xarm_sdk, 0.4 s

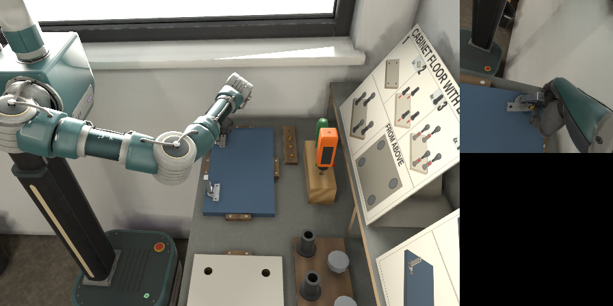R 445 198 37, 19 9 -98, -89 43 -13, 0, tips 18 36 106, 19 55 108, 7 44 68, -10 41 60, -21 40 54. Base. Camera 608 -721 851, -11 70 -70, 99 10 -6
arm.set_servo_cartesian([444.8, 198.3, 36.8, -172.4, 9.4, -114.8])
arm.set_gripper_position(0)
arm.move_thumb(17.5, 35.5, 105.9)
arm.move_index(18.8, 54.8, 107.6)
arm.move_middle(6.6, 43.6, 67.7)
arm.move_ring(-9.9, 41.0, 59.9)
arm.move_little(-21.4, 40.4, 54.2)
base.move(0.0, 0.0, 0.0)

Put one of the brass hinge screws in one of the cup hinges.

arm.set_servo_cartesian([443.3, 198.7, 32.4, -172.5, 9.4, -114.8])
arm.move_thumb(17.8, 38.0, 105.0)
arm.move_index(19.1, 52.8, 106.7)
arm.move_middle(6.6, 43.6, 67.1)
arm.move_ring(-10.0, 40.7, 60.1)
arm.move_little(-21.1, 40.3, 54.0)
